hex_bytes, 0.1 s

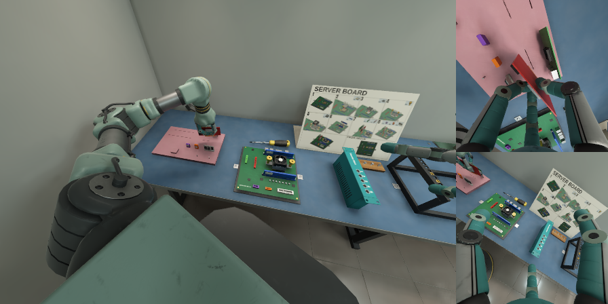R 368 204 181, -6 60 80, 99 11 -1, 142, tips 0 -82 147, 71 41 147, -71 41 147. L -94 483 557, 4 98 19, 8 -19 98, 2, tips 0 14 145, 2 -4 144, -7 -4 143. Base. Head 38 48. Camera 576, 0 75 66, 100 0 0

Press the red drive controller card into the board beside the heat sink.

80080080080080080000080080080080080080080080080071E76B7C976379367CA6F800800800800800800800800800800800800800800
